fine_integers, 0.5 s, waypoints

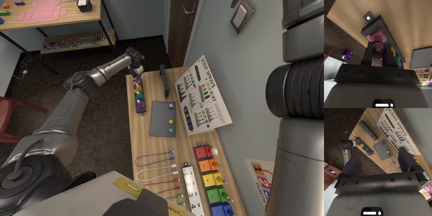R 641 44 591, 22 10 -97, 0 -100 -10, 94. L 594 392 94, -15 3 -99, -19 -98 0, 26. Base. Head 24 69. Camera 211 22 750, 33 15 -93, 40 -91 0
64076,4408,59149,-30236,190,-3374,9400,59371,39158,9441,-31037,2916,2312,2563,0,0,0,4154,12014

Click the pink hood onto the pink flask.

64049,4373,59129,-30236,192,-3365,9400,58950,39293,9255,-31266,2949,220,53,34,34,-3,4091,11983
